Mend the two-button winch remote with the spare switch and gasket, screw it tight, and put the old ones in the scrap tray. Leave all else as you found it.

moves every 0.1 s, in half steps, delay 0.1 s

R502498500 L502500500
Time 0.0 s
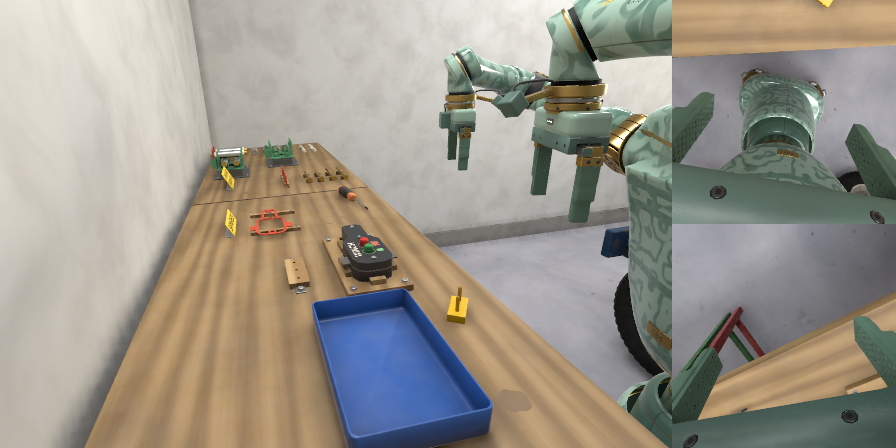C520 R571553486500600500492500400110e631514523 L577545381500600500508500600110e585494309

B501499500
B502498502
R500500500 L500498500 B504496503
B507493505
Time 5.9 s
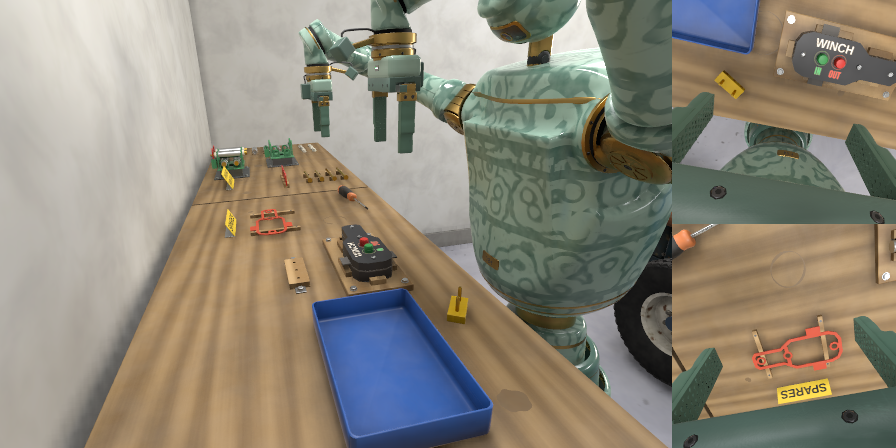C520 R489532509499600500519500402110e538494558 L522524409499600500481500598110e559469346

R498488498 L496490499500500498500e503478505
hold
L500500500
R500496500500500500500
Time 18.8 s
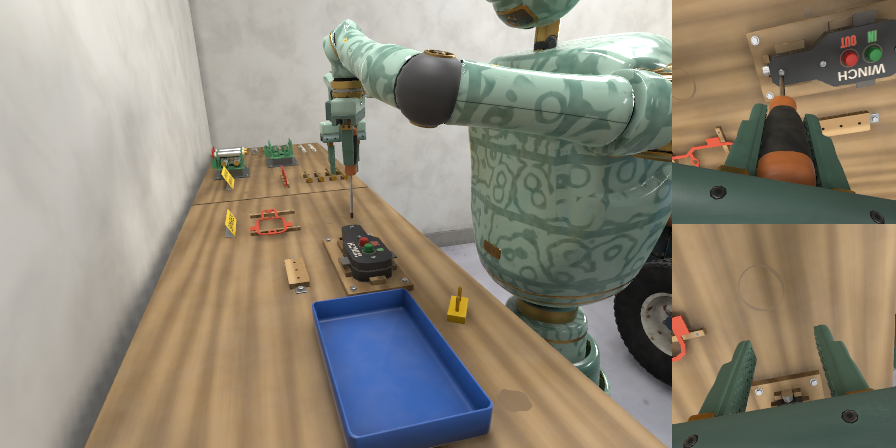C520 R503559503500600500598500520050e541506564 L507541454500600503457503410029e531506387

L497502505496600501500e500518520
L499502504498562500500
L500500500
L500498500500504500500
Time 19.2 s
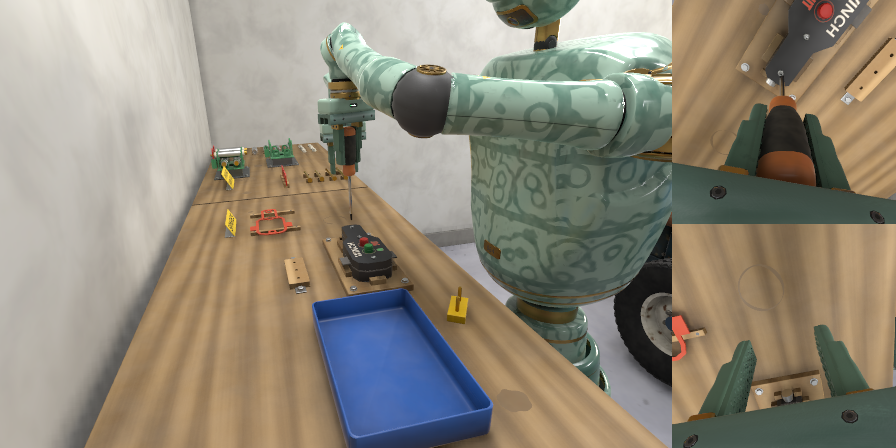C520 R503559503500600500598500520050e541506564 L506542455500600500415500447029e531509391

hold
hold
L504512503500508500500e498502498
Re500496500 L504524503500514500500e499508496
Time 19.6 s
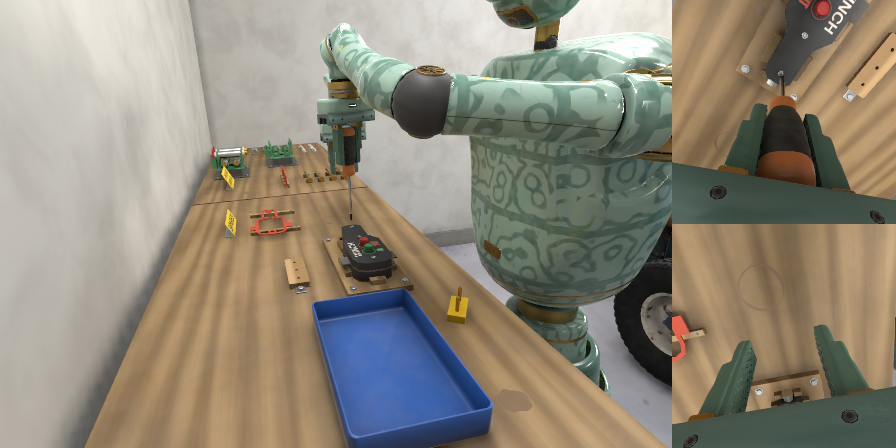C520 R503559503500600500598500520050e541507564 L506542455500600500414500449029e531509390

L502522502500510500500e498510498
L502514500500504500500
L502510500
L500510500
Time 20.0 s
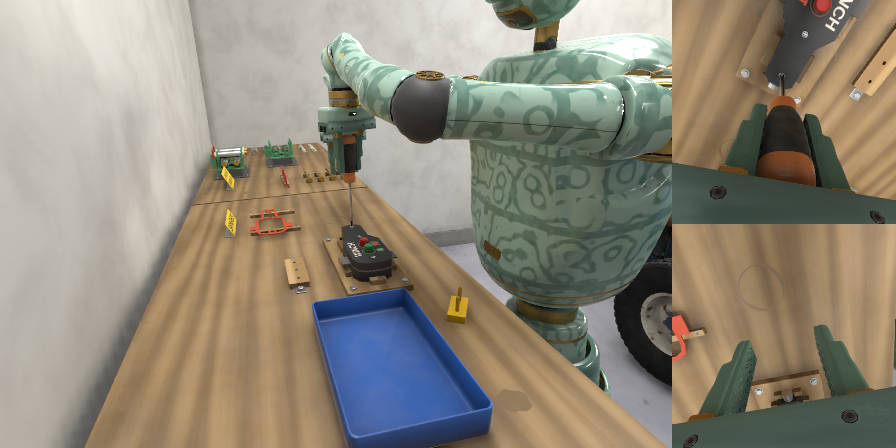C520 R503559503500600500598500520050e541506564 L506546456500600500411500454029e531510390

hold
hold
L502508498500452500500
L502504498500402502500
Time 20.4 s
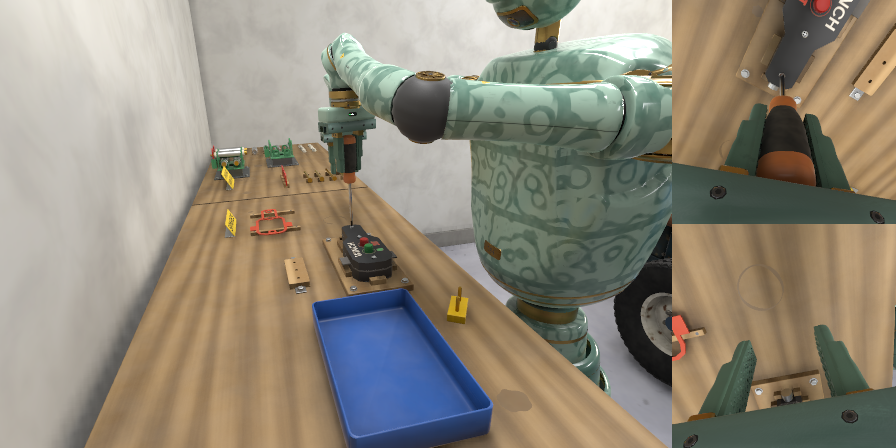C520 R503559503500600500598500520050e541506564 L506546456500600500417500444029e531509390

L503504496500382502500
L503502496500380500500
L502502498500378500500
L504502499498378500500
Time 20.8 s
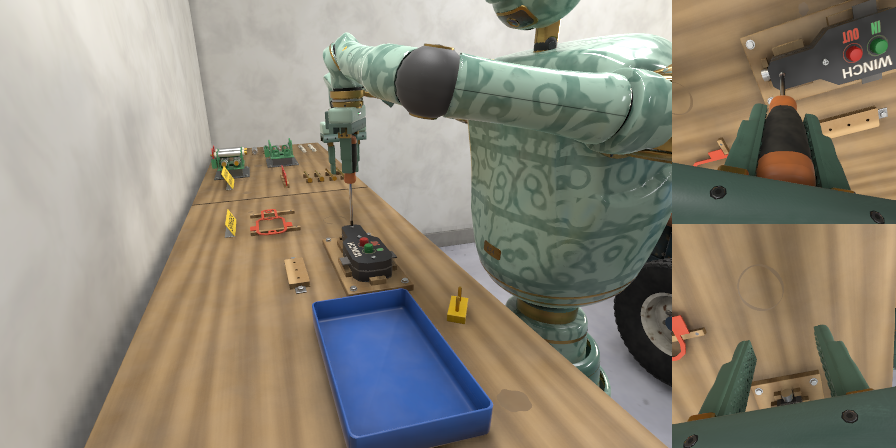C520 R503559503500600500598500520050e541506564 L507546455500600501489501401029e532499387

L504500499498380502500
L504498501498380500500
L504498501500380500500
L504498501500380500500
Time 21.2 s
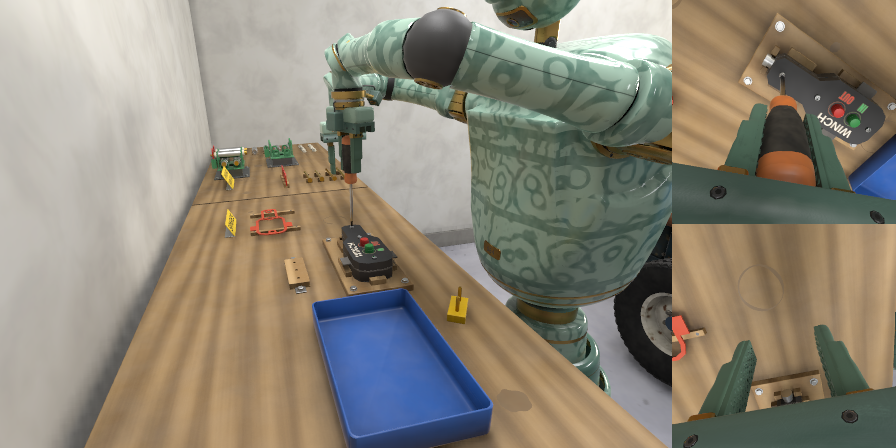C520 R503559503500600500598500520050e541506564 L507546456500600501570501429029e535490388

L504498503498380500500e516466511
L504498503498380500500e508484510
L502498502498382500500e501500506
L502498502500382500500e499502504
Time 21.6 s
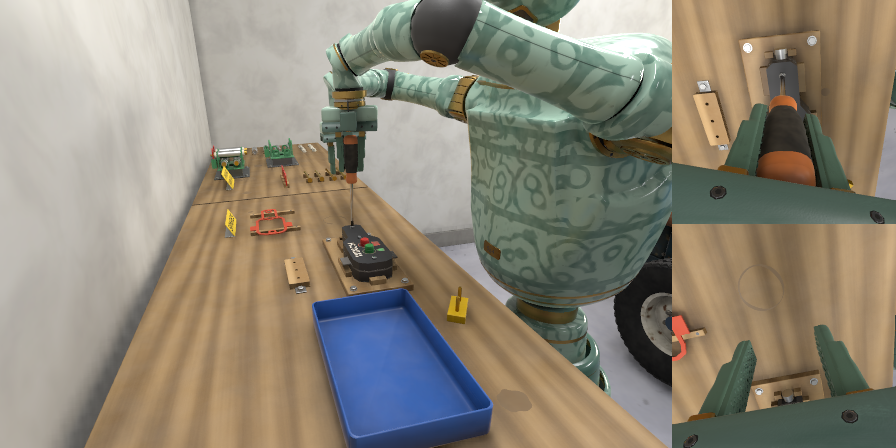C520 R503559503500600500598500520050e541506564 L507546456499600500600501508029e537486390

L502498502500380500500e499502504
L502498502500380500500e499502504
L500498502500382500500e500504500
L500498502502382500500e500502498
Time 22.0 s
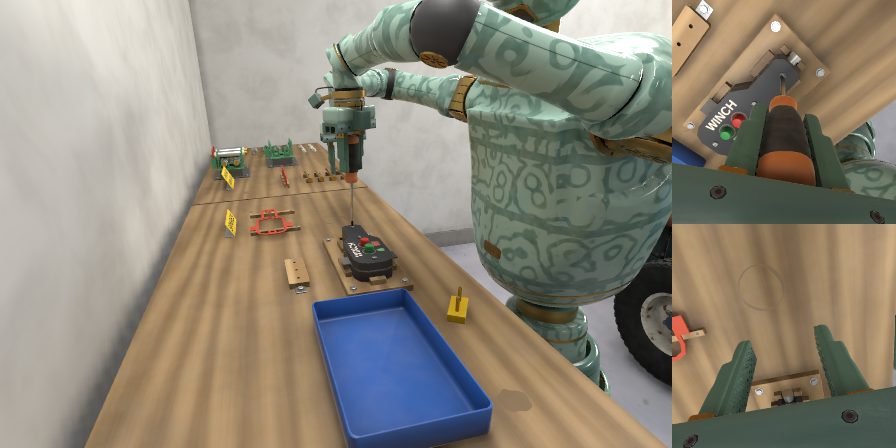C520 R503559503500600500598500520050e541506564 L507546457499600499558501582029e537486391

L500498500502380500500e500500498
L500498502502380500500e498504500
L498498502502380500500e498504500
L498498500502390500500e496506499
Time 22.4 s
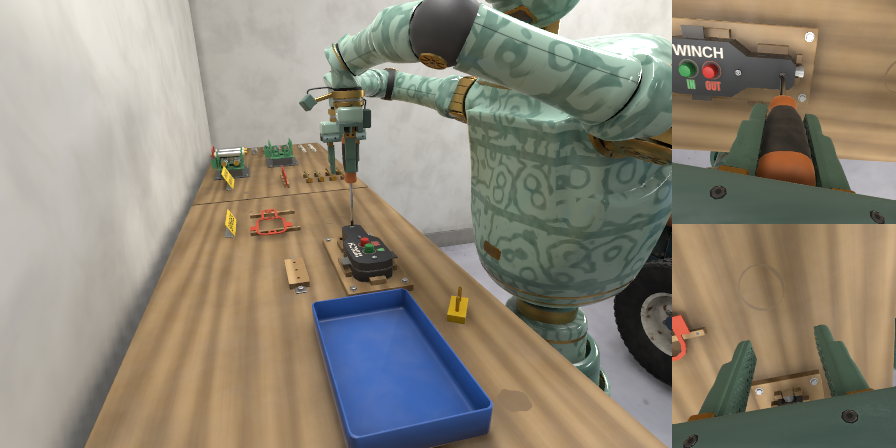C520 R503559503500600500598500520050e541506564 L507546457499600499474501597029e537486391

L500492500502438500500e497506495
L502486500502496500500e497506493
L504490499500554500500e491520492
L504496499498594498500
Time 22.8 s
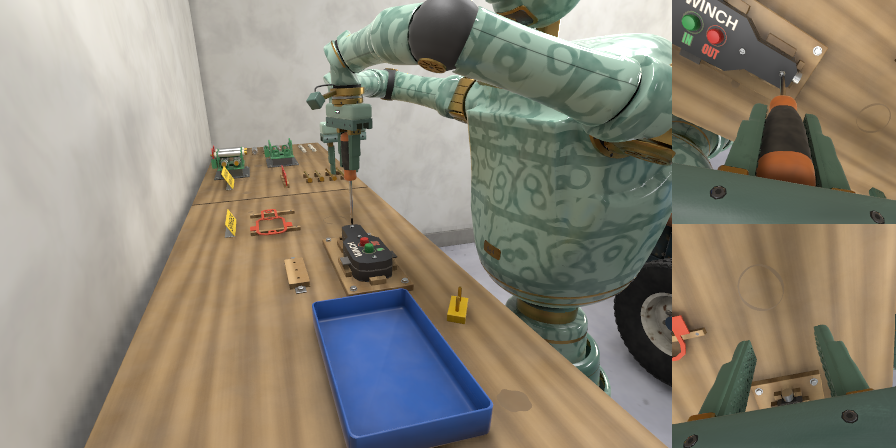C520 R503559503500600500598500520050e541506564 L507544457499600500464500593029e536488390

L504500499498614498500
L504500501500618500500
L502500498500616500500
L503500496500616500500
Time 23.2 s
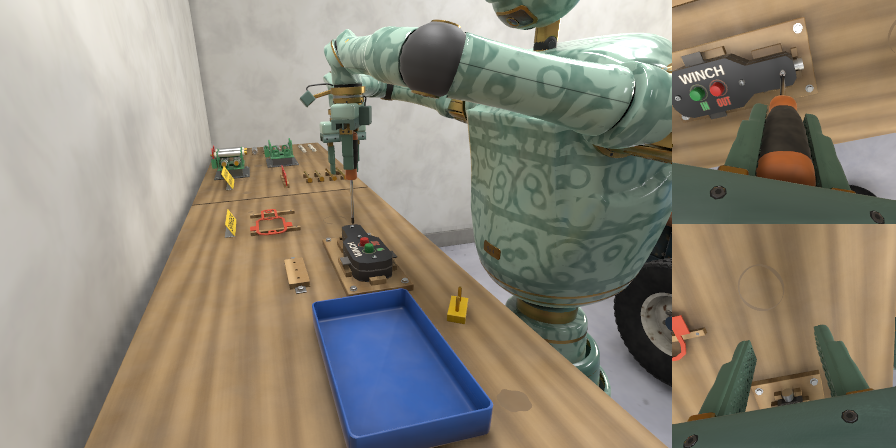C520 R503559503500600500598500520050e541506564 L507544457500600500546500589029e533497389

L505500497500618498500
L502500498500618500500
L502500498500618500500
L503500496498616500500
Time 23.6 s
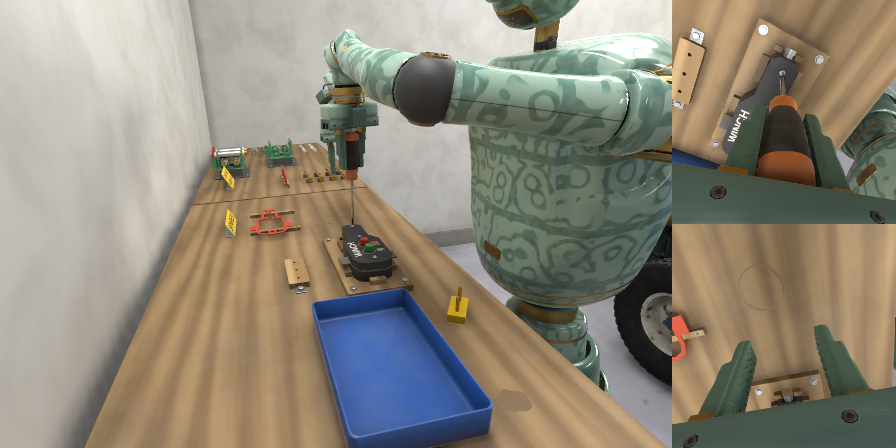C520 R503559503500600500598500520050e541506564 L507544456500600501597500522029e531506389

L503500496498616500500
L500500498500618500500e499516504
L500498498500618498500e500502498
L498498498500616500500e500498498
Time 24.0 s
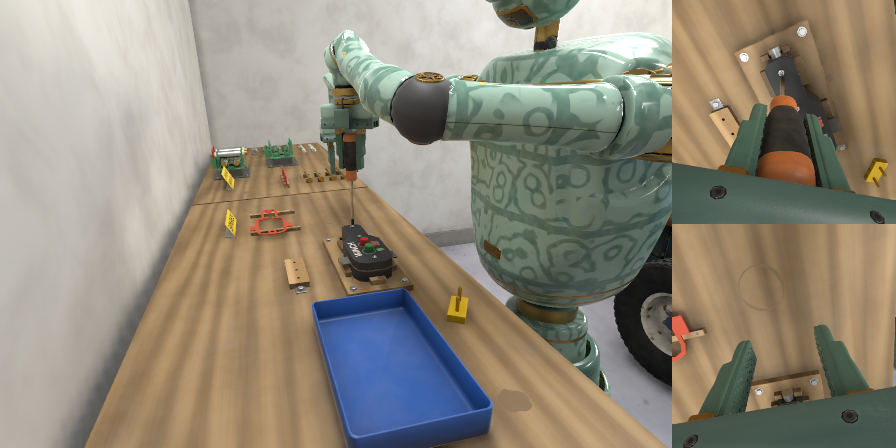C520 R503559503500600500598500520050e541506564 L507544456500600500580500441029e531510390

L498500498500616500500e498498498
L498498498500616500500e500498498
L498498500500616498500e500500500
L500496502500618498500e502500502
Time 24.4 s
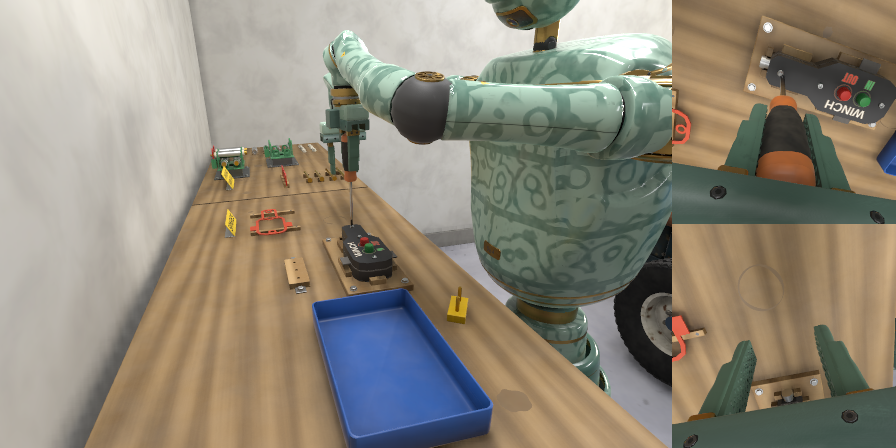C520 R503559503500600500598500520050e541506564 L507544455500600500508500400029e531510390

L500500502500618500500e500502502
L498498502500618500500e502500502
L498500500500618498500e500500502
L500498502500610498500e500500502
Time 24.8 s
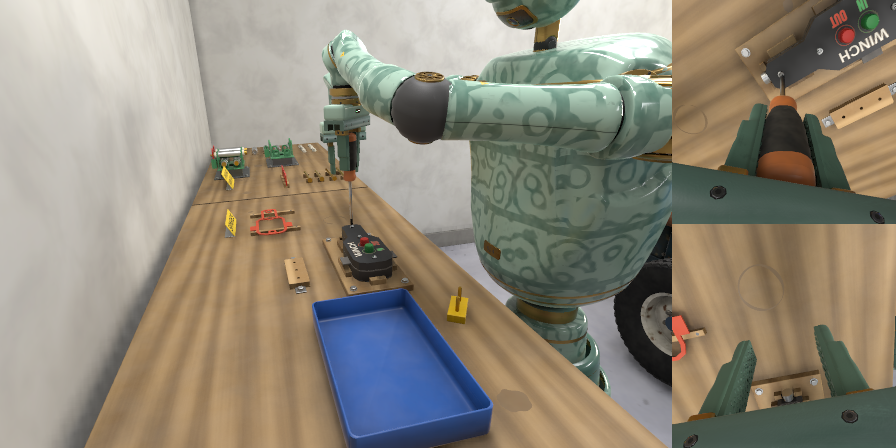C520 R503559503500600500598500520050e541506564 L506544456500600500429500429029e531510391

L500502500500570500500e500498498
L500502500
L502506500
L502510500500500500500
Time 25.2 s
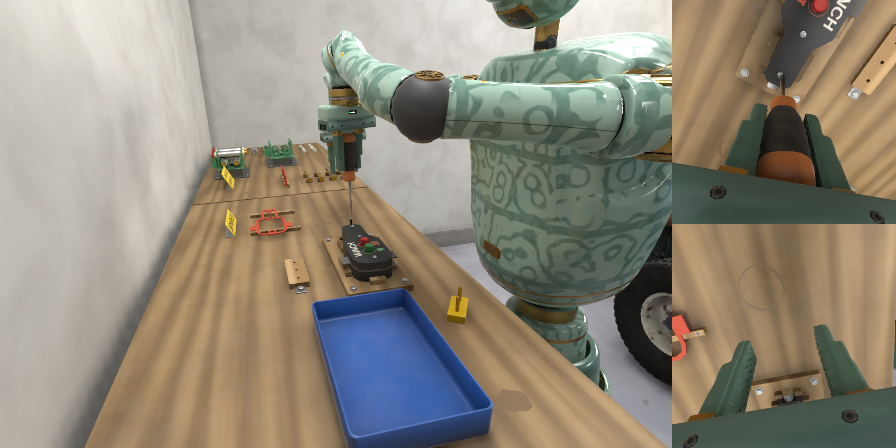C520 R503559503500600500598500520050e541506564 L506545456500600500411499454029e531511391

hold
L500502498
L500502498500500500500
hold
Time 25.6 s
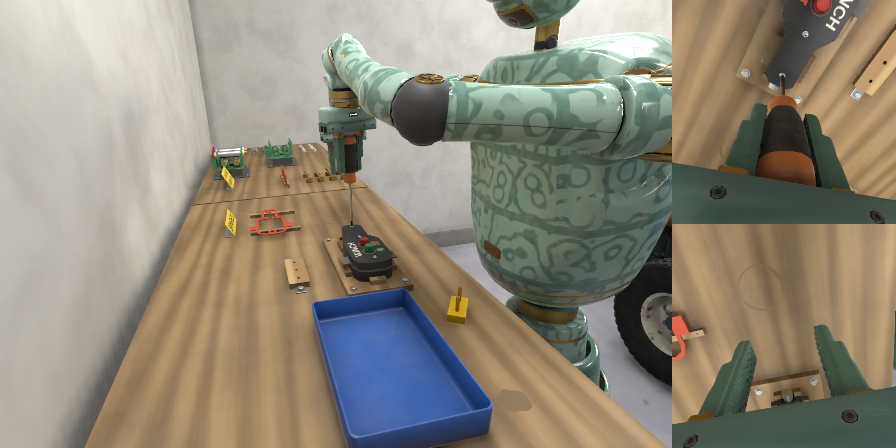C520 R503559503500600500598500520050e541506564 L506546456500600500411500454029e531511390

L500502498500492500500
L502502498500452500500
L502502498498406502500
L502502500498384502500
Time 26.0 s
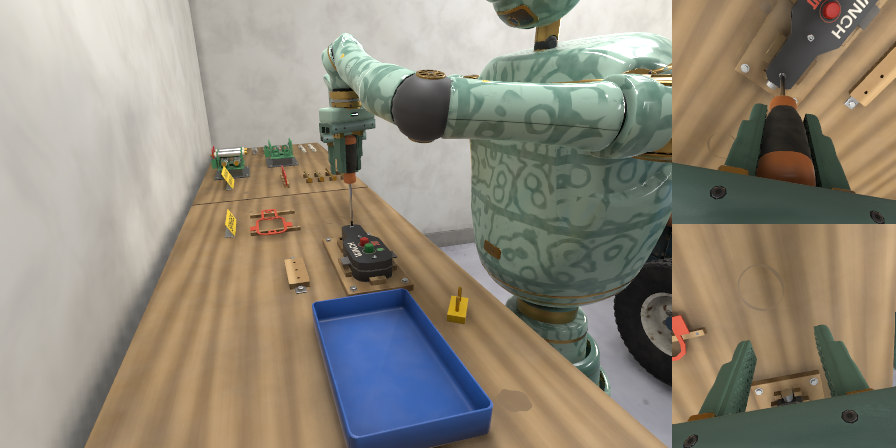C520 R503559503500600500598500520050e541506564 L506546456500600500431500427029e531507389

L502502498500380500500
L502500498500380500500
L502500498500380502500
L504500501498380502500
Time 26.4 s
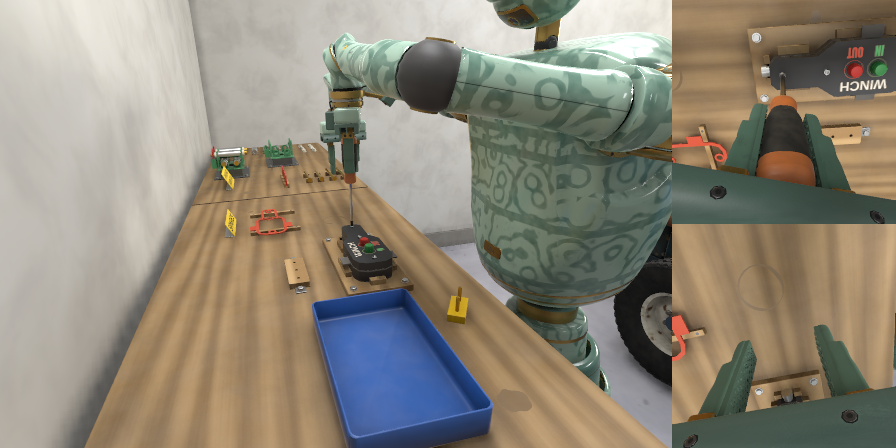C520 R503559503500600500598500520050e541506564 L507546456500600501512501401029e533498388

L504500501498382502500
L502500500500382500500
L502498500500380500500e520448514
L502498500500380500500e516462509
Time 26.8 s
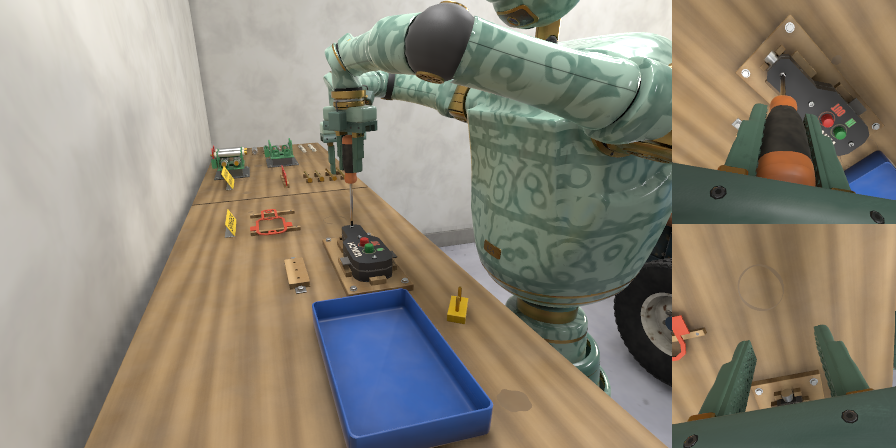C520 R503559503500600500598500520050e541506564 L507546456500600501584500446029e536488389

L504498503498382500500e507488506
L502498502498382500500e499504506
L502498502500382500500e499502504
L502498502500382500500e501498504
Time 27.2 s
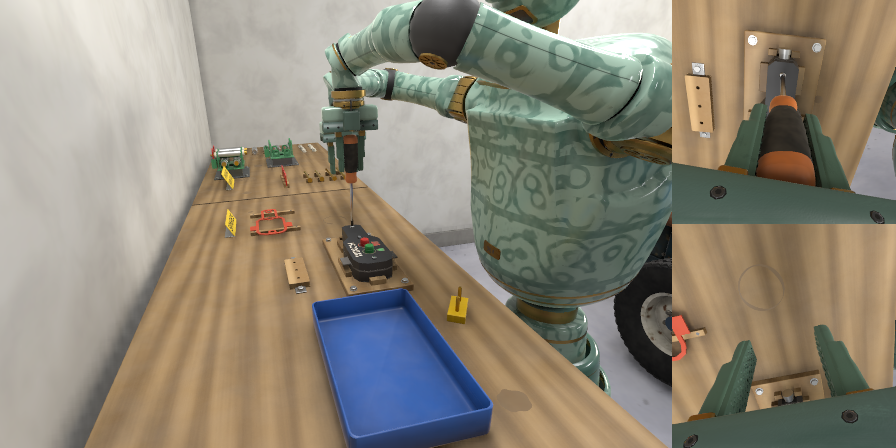C520 R503559503500600500598500520050e541506564 L507546456500600500596500529029e537486390

L502498502500380500500e499502504
L500498502502380500500e498504498
L500498500502382500500e498502500
L500498500502382500500e498502500
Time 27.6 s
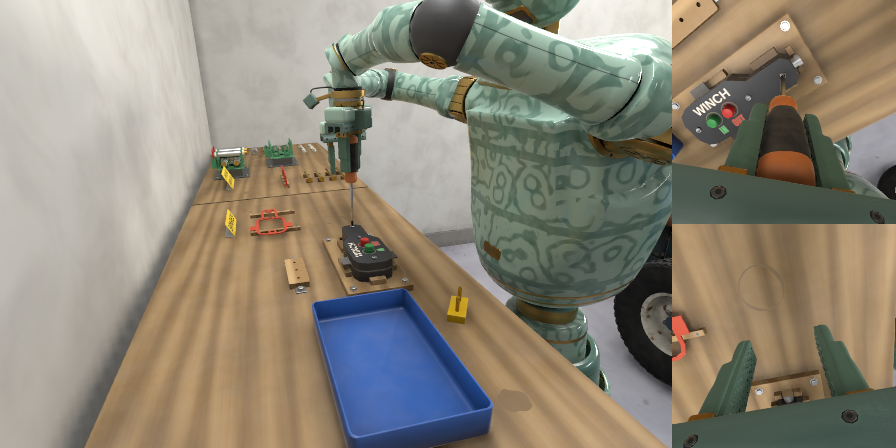C520 R503559503500600500598500520050e541506564 L507546457500600500539501592029e537486391

L500498502502380500500e498504498
L500498502502380500500e498504498
L500498502502390500500
L500492500502438500500e504490499
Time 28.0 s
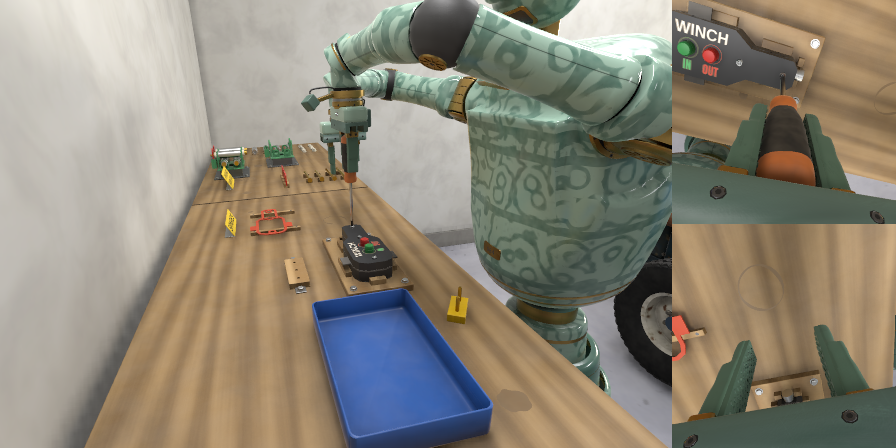C520 R503559503500600500598500520050e541506564 L506546457500600500456500590029e537485391

L502486500500494500500
L502488500500554500500
L502496498500596500500
L502500498500614500500
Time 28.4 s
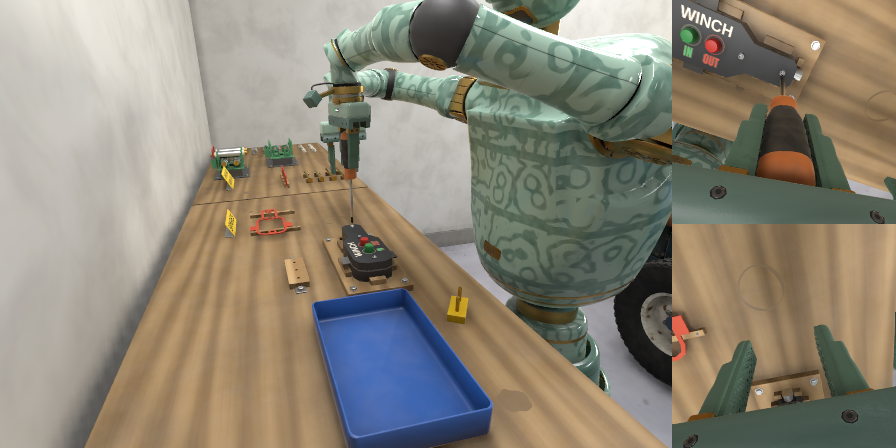C520 R503559503500600500598500520050e541506564 L507544457500600500484500599029e536488390

L504500499500616500500
L504500499498616498500
L502500498498616500500
L502500498500618500500
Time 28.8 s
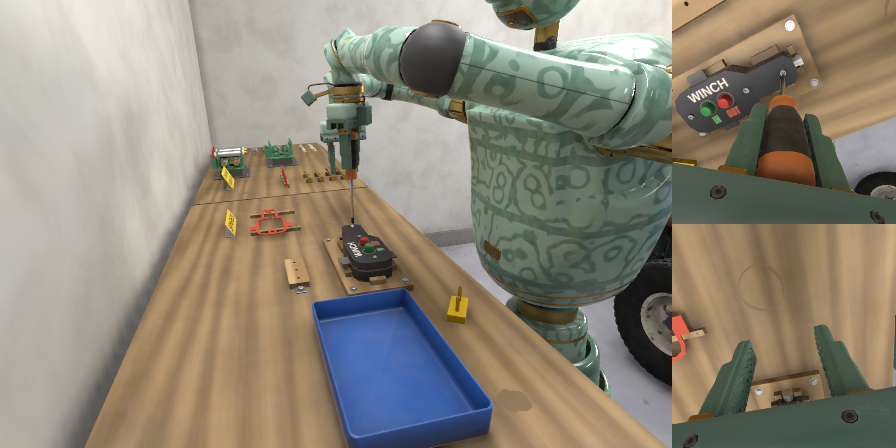C520 R503559503500600500598500520050e541506564 L507544457500600500564500577029e533498389

L502500498500618500500
L503500496500616500500
L502500498500616500500
L502500498498618498500
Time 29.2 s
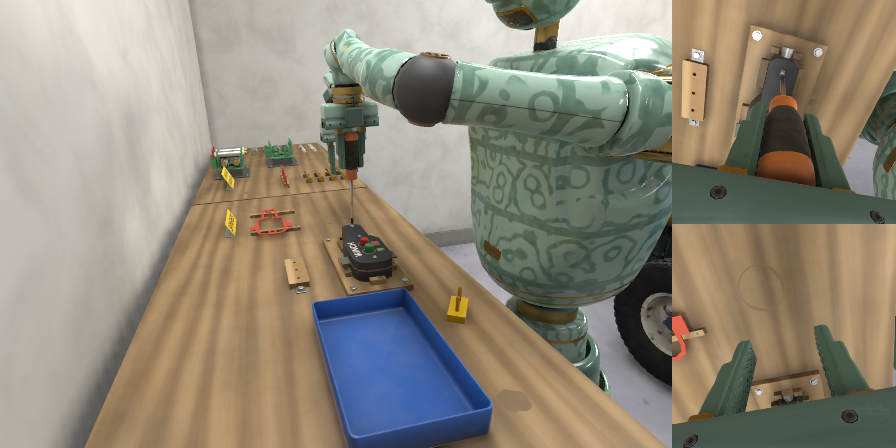C520 R503559503500600500598500520050e541506564 L507544456500600501600500502029e531506389

L500500498498618500500e498528508
L500500498500618500500e500512502
L500500498500616500500e500504500
L500498498500616500500e500500500
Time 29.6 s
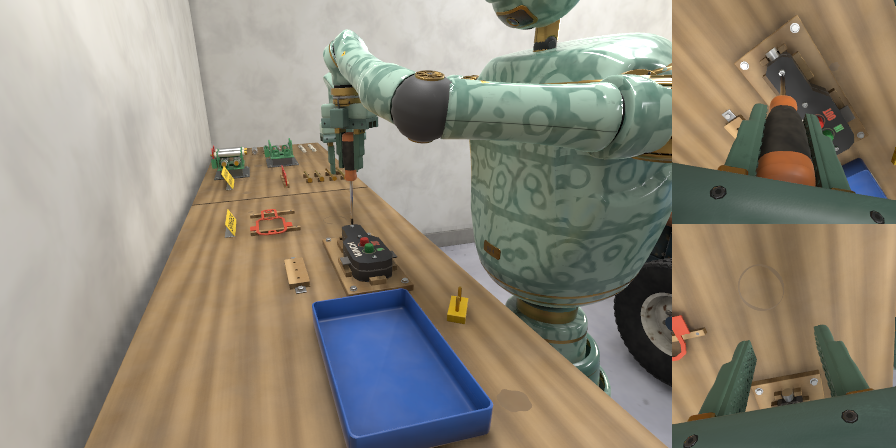C520 R503559503500600500598500520050e541506564 L507544456500600500566500425029e531510390

L498498500500616498500e500502500
L498498500500618498500e500500500
L500500500500618500500e500500500
L500498500500616500500e500500500
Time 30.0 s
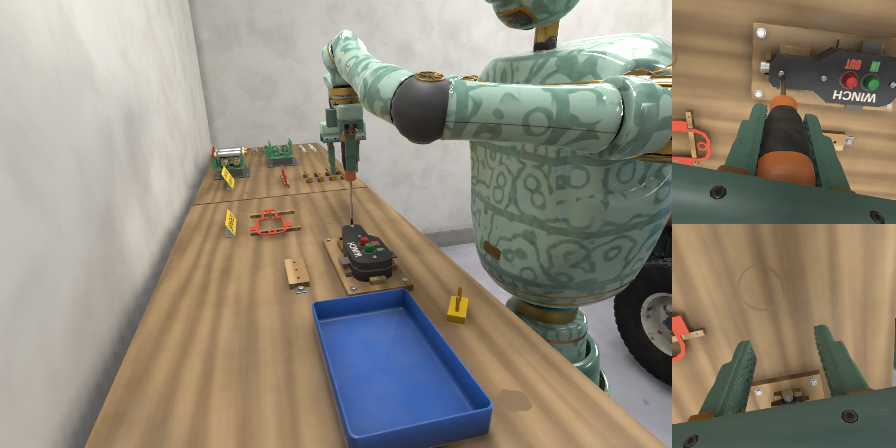C520 R503559503500600500598500520050e541506564 L507544456500600500486500401029e531510390

L500498500500616498500e500498500
L498498502500618498500e502498502
L500498502500610500500e502500502
L502500502502570500500e500500500
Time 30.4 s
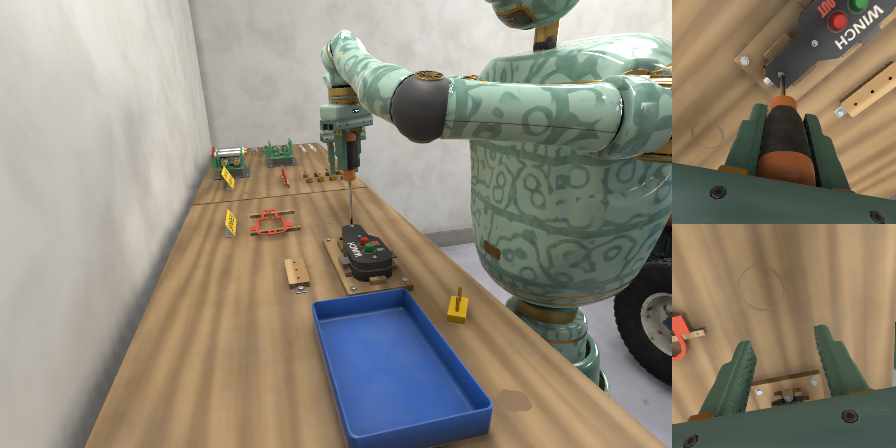C520 R503559503500600500598500520050e541506564 L506544456500600500417500444029e531510391

L502504500500526500500
L500508498500504500500
L502510500
L500506498500500500500
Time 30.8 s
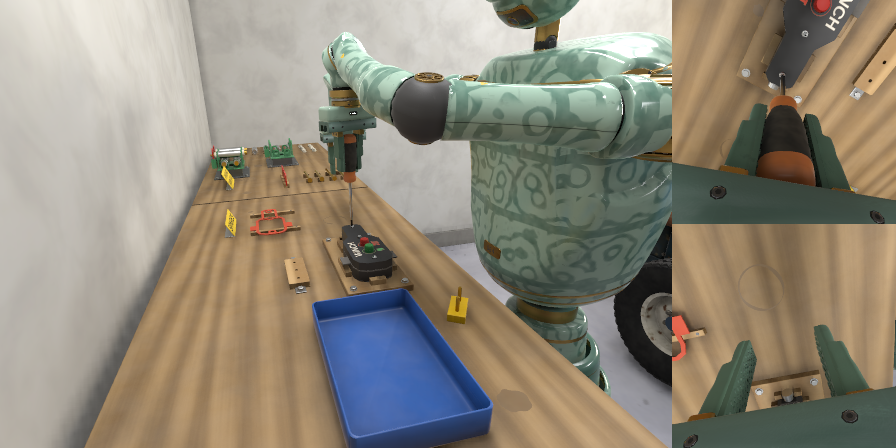C520 R503559503500600500598500520050e541506564 L506546456500600500411500454029e531511390

hold
hold
hold
L502502500498452500500
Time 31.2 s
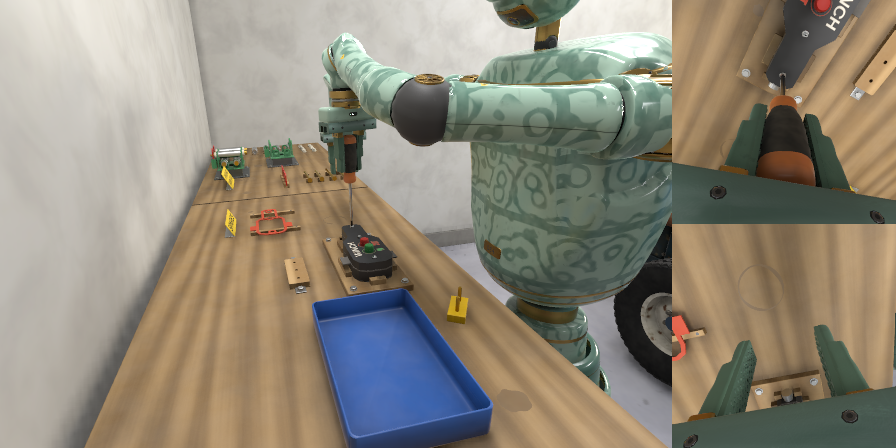C520 R503559503500600500598500520050e541506564 L506546456500600500411500454029e531511390

L502502498498402500500
L502502498500380502500
L502502498500380502500
L502500498500380500500
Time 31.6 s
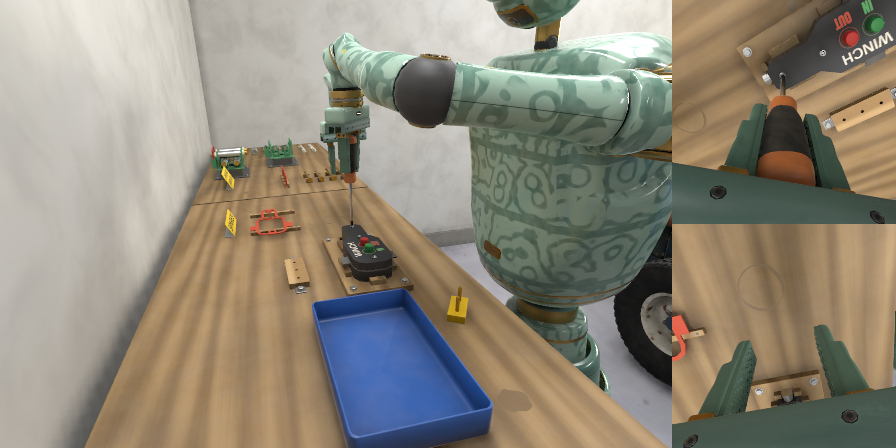C520 R503559503500600500598500520050e541506564 L507546456500600500469500405029e532502388

L502500498500380500500
L502500498498380502500
L504500501498382502500
L504500501498382500500
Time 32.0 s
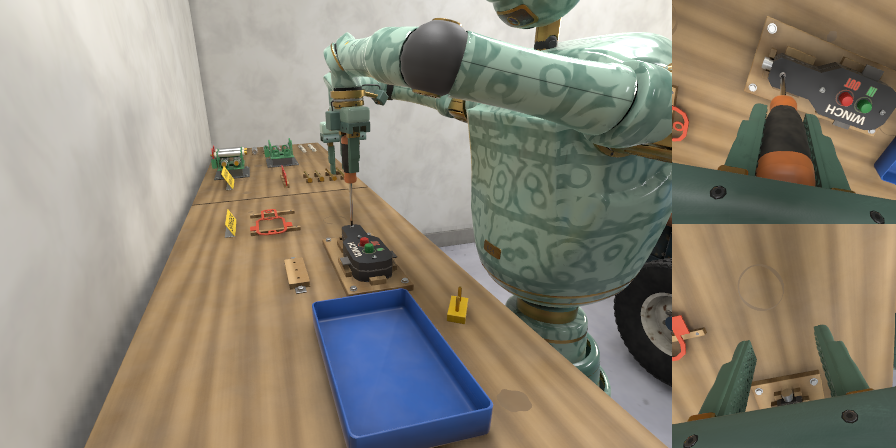C520 R503559503500600500598500520050e541506564 L507546456500600500553501415029e534493388

L504498501500380500500
L502498500500380500500
L502498502498382500500e508484512
L502498502498382500500e500500508
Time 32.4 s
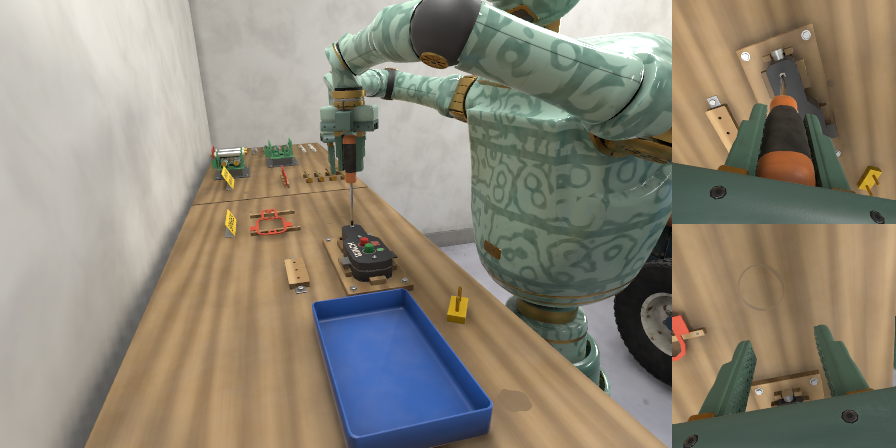C520 R503559503500600500598500520050e541506564 L507546456500600500599500487029e537486390

L502498502500382500500e500502502
L502498502502380500500e500500500
L502498502500380500500e498506502
L500498502500382500500e498506500
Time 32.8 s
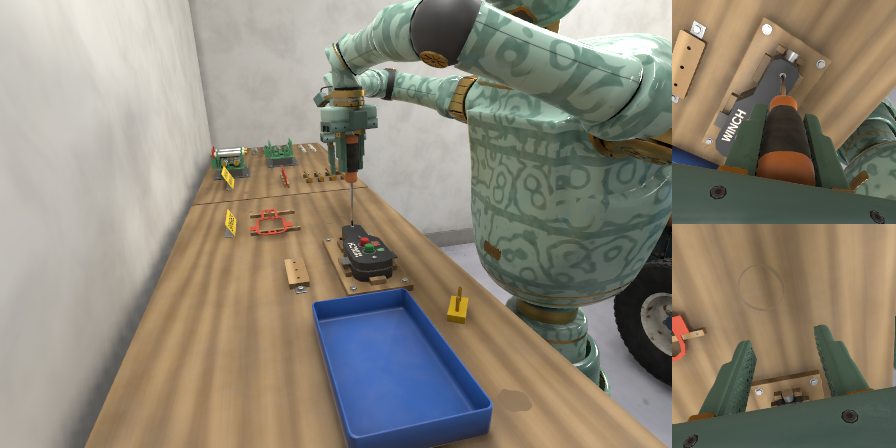C520 R503559503500600500598500520050e541506564 L507546457500600499574501567029e537486391

L500498502502382500500e498504498
L500498502502380500500e500500500
L500498502502380500500e498504498
L500498502502382500500e498502498
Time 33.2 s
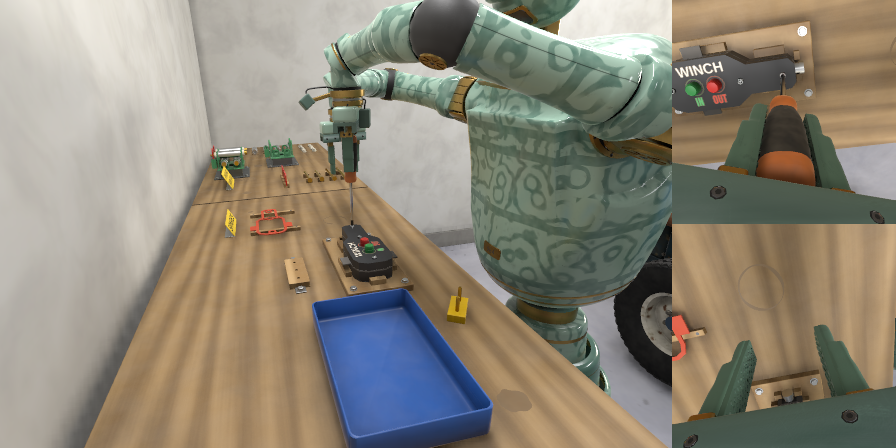C520 R503559503500600500598500520050e541506564 L507546457500600500496500600029e537486391

L500498500502390500500e504490501
L500492500502436500500
L502486500502494500500
L502488500500554500500
